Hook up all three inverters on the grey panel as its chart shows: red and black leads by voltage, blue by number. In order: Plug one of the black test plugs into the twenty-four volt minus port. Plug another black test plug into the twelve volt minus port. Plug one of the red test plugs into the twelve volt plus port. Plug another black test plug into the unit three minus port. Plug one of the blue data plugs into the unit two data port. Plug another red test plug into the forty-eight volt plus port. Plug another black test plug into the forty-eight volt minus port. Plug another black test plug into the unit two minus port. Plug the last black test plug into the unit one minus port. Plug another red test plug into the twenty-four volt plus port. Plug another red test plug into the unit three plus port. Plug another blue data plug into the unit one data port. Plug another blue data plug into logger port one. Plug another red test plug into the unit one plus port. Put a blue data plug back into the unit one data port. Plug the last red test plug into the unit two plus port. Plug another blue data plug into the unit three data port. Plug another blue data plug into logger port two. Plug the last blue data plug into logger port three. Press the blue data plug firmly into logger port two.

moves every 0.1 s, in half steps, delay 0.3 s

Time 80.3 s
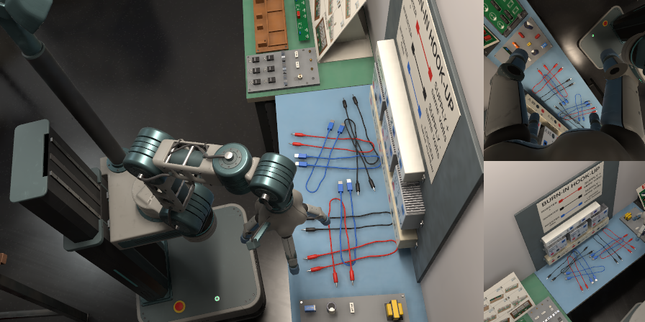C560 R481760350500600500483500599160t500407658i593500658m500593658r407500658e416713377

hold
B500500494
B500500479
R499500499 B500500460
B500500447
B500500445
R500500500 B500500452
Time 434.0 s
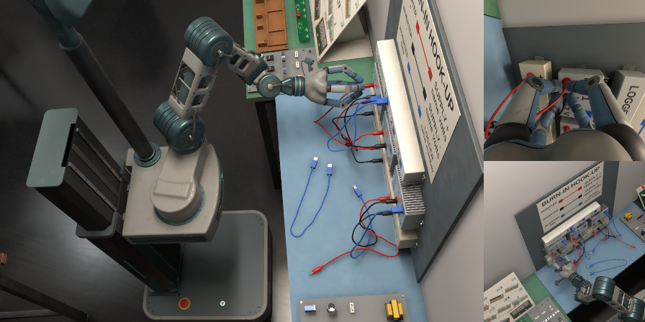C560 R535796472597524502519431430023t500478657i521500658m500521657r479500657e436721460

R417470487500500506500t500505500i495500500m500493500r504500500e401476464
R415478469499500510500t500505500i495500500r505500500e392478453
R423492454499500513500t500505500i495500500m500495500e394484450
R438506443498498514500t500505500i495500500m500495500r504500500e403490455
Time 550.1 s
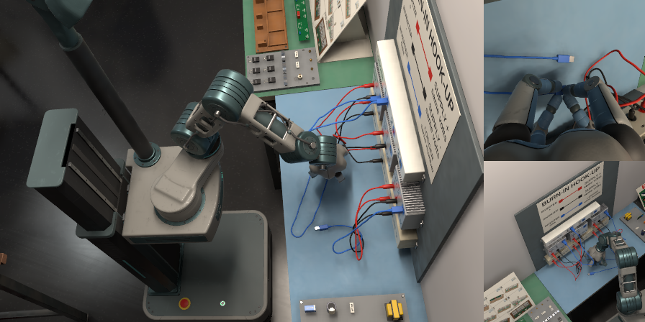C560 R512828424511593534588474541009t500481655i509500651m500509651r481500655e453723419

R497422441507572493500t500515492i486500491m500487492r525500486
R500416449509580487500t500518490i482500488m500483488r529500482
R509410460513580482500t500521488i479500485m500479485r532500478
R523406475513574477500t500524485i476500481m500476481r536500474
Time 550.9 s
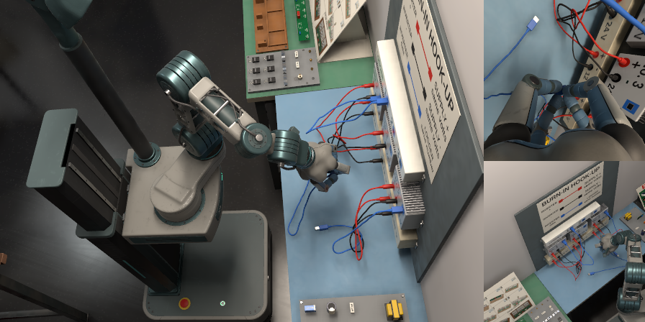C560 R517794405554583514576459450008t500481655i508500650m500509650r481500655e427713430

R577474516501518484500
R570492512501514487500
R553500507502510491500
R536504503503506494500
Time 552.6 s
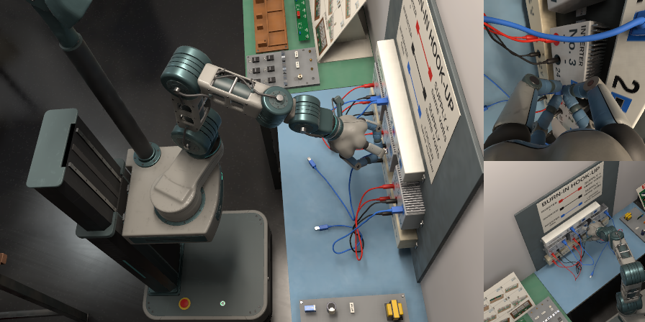C560 R541782409566575499552452429009t500481655i508500651m500509651r481500655e432714431

R506498500
R506492500
R504490498
R503488497501500499500t500516492i486500491m500487492r526500485
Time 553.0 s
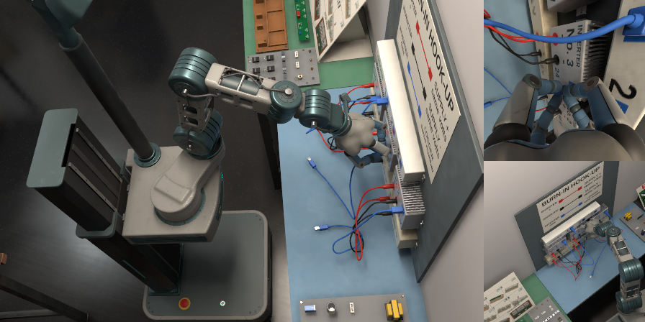C560 R543782409561579498555455430009t500481655i508500651m500509651r481500655e436714430

R503490497506500497500m500486491r527500484
R503494497508500494500t500519489i481500487m500482487r531500480
R501496499497500492500t500522487i478500483m500478483r535500476
R501496501487500491500t500525485i474500480m500475480r538500472
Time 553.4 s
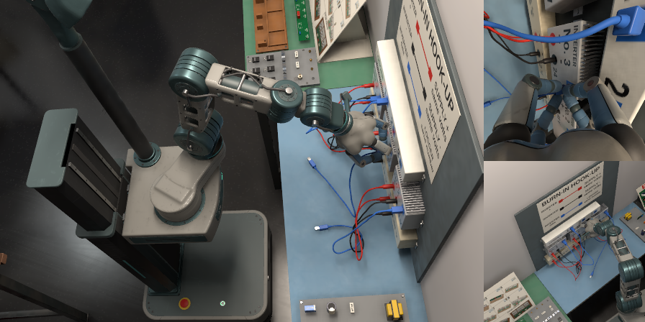C560 R544780409562579499555456429010t500481655i509500651m500509651r481500656e436714429

R503496503491500489500t500526483i473500478m500473478r539500470
R503498500502500489500
hold
hold
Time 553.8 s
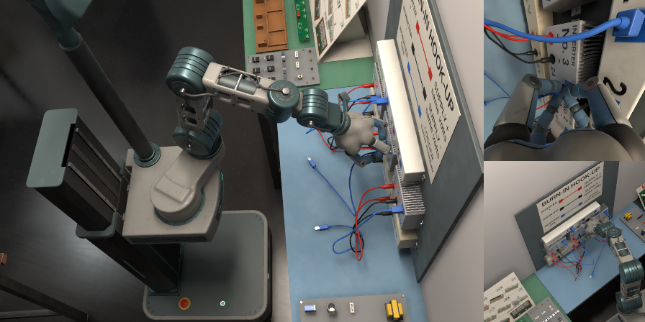C560 R544780409566575497553451431009t500481655i508500651m500509651r481500655e434714431

R504496498501500499500
hold
hold
R503498500
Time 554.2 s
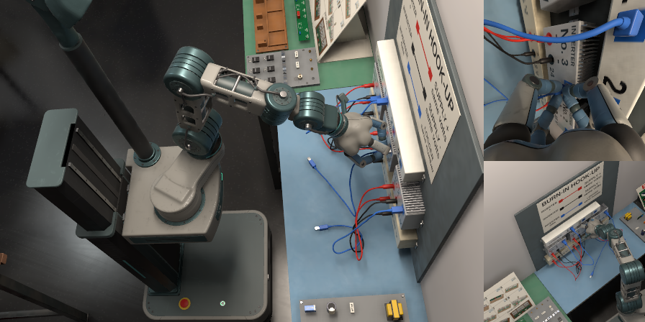C560 R544780409568574498552451430008t500481655i508500651m500509651r481500655e433714431

R503498500501500496500
R503496500500500492500
R506494500499500489500
R506496500499500486500
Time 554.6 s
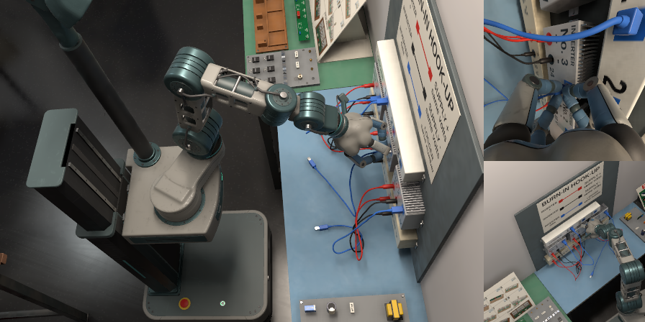C560 R544780409568573499551451429008t500481655i508500651m500509651r481500655e434714430

R506498500500500479500
R503500500499500469500
R503500500500500462500
R503504500501500457500t500522486r535500472
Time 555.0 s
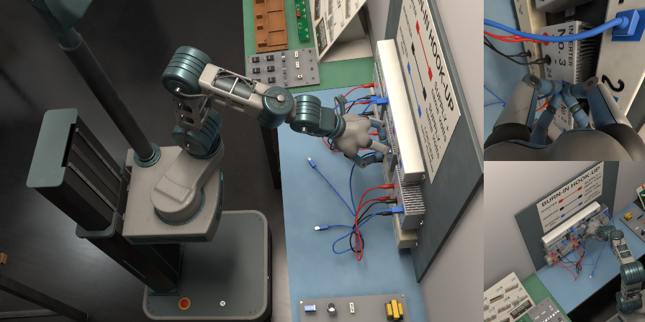C560 R544780409575567499547447430008t500482655i508500651m500509651r481500655e431714431

R506504500501500455500
R510502501499498453500e520516478
R516502501500500462500
R521502500
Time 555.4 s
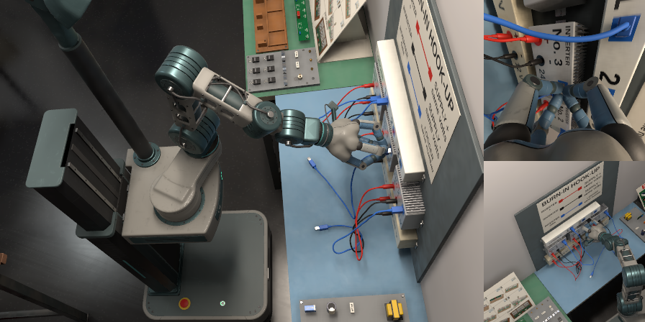C560 R544780409590543499530435430006t500484653i508500651m500509651r484500654e430714431

R521508498t500518489i472500478m500472478r528500478
R508500500
Rt500492507i508500507m500508507r492500507
Rt500493507m500507507
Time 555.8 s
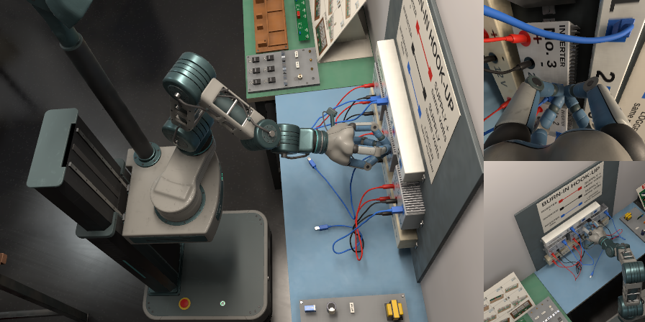C560 R547779409596528498519431430001t500489651i508500650m500509651r491500650e433716428

Rt500495505i507500506r494500506
Rt500502501i503500504m500502503r500500502
Rt500505500i502500504m500501503r503500501
Rt500505500i501500503m500500502r505500500
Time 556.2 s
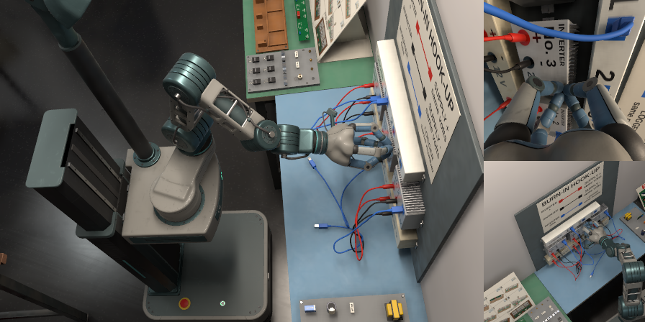C560 R546779409596528498519431430010t500483658i510500654m500512655r485500657e433716428

Rt500505500i500500503m500499502r505500500
Rt500506500i500500502m500498502r506500500
Rt500507499i499500502m500498501r506500499
R510502501t500501499i504500502m500501501r501500499
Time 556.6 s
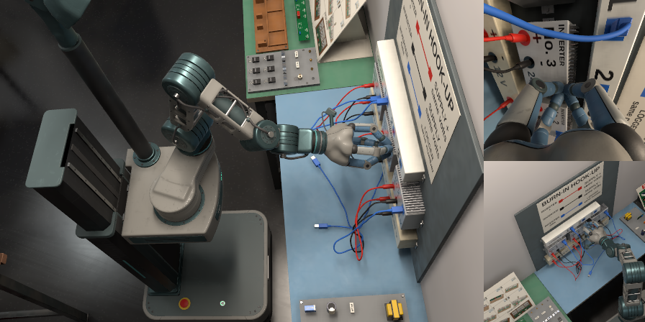C560 R546779409596527498518431430005t500487658i509500656m500511656r488500658e433716428

R504502501500498503500m500502500
R493502499500496506500t500495498i510500501m500507500r495500498
R474504496499494510500i511500501m500506500r496500499
R453508492498490517500t500495499i510500500m500506500r494500499
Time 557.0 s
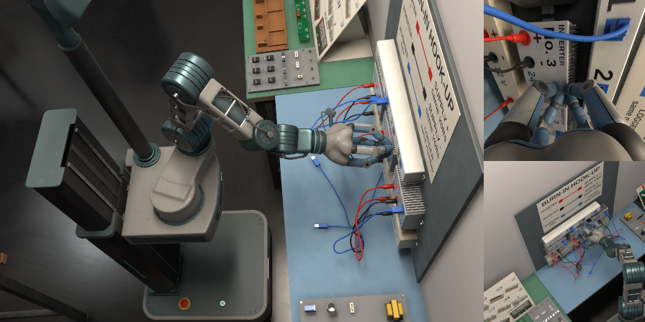C560 R545779409596528499519431430006t500487659i510500657m500512658r488500659e432716428

R432512492496482529500t500494500i507500500m500506500r493500500
R420522490491472540500t500493500i506500500m500508500r492500500
R412534487487462550500t500493500i505500500r493500500
R412544487483450555500t500494500i505500500m500506500r493500500
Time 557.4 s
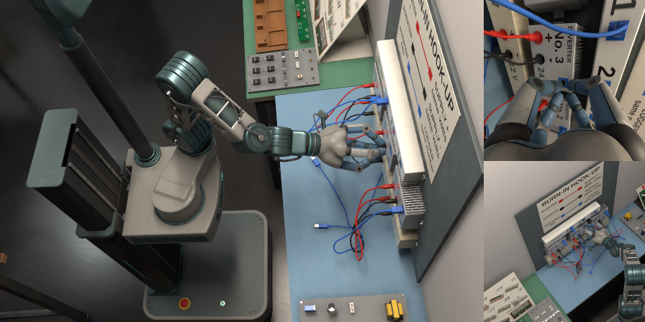C560 R537781408592539505532433433019t500481658i521500658m500519658r482500657e427714429

R422550491480442552500
R438556497475434545500
R459558506471428538500
R476560511469422531500
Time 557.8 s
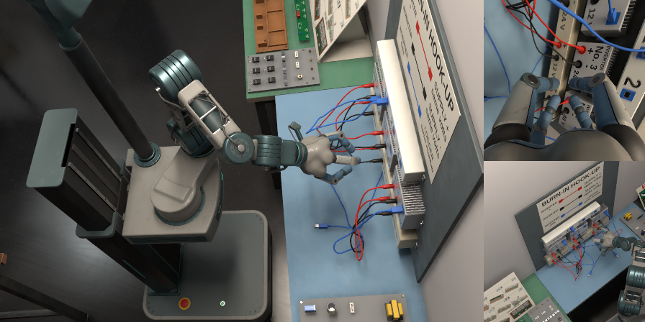C560 R518790406567570524572445458033t500474658i527500658m500526658r474500657e427714427

R487562515471418525500
R491562516478416521500
R492562520484416518500e567534471
R494562527488418513500e567540480
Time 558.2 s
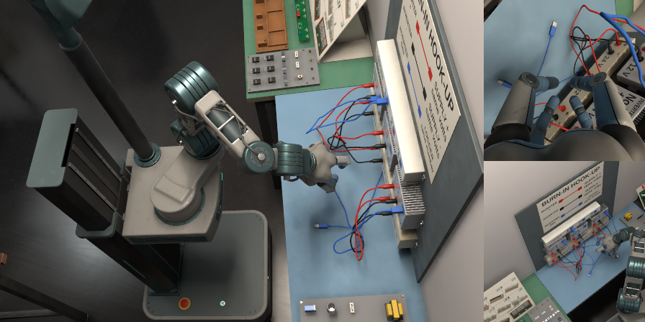C560 R511801408537587534591459507035t500473658i527500658m500527658r473500657e435716421

R498560541492420512500e561540496
R502558551495426506500e556538507
R505554556497434503500e546538521
R505546554499446501500
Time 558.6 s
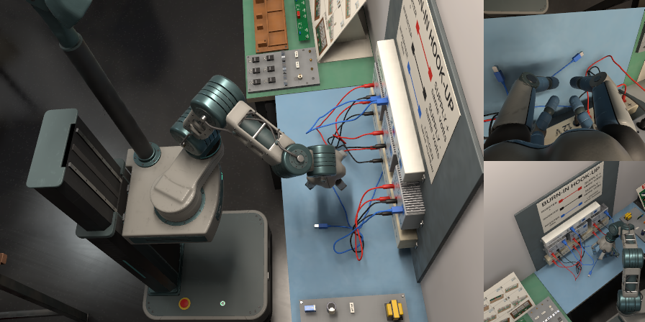C560 R509816414501593536569473567035t500473658i527500658m500527658r473500657e452724415

R505534542500462500500
R504520525499478499500
R502508513499490499500
hold
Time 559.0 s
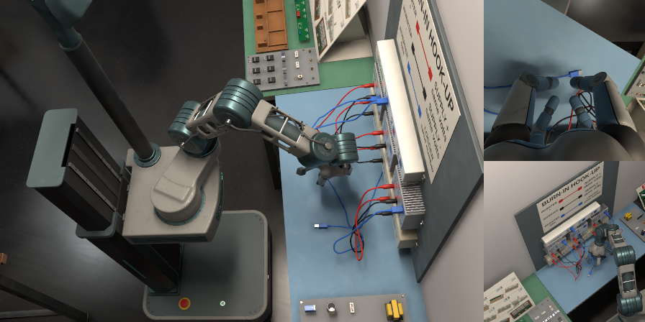C560 R510826425485593533537475589035t500473658i527500658m500527658r473500657e461731418

hold
hold
hold
R487514518
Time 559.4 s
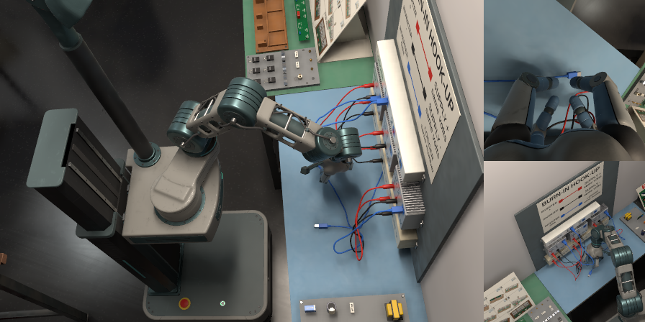C560 R510827426484593531533475591035t500473658i527500658m500527658r473500657e461732419

R473528535
R464540548
R465544547501500499500
R477544531
R491536510500500500500
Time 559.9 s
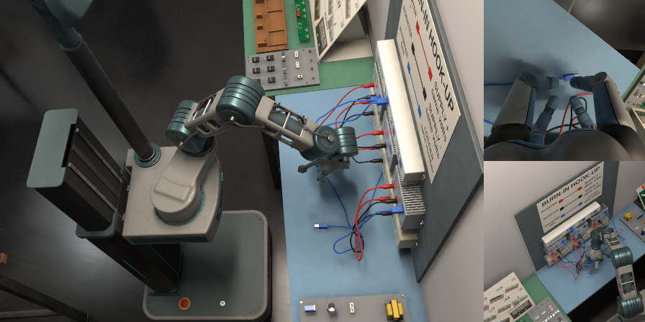C560 R506831431484593532533475591035t500473658i527500658m500527658r473500657e459732423

R499520501
Ri499500500m500499500
R500512503t500505498i488500495m500488495r509500497
Rt500512495i476500489m500477489r520500491
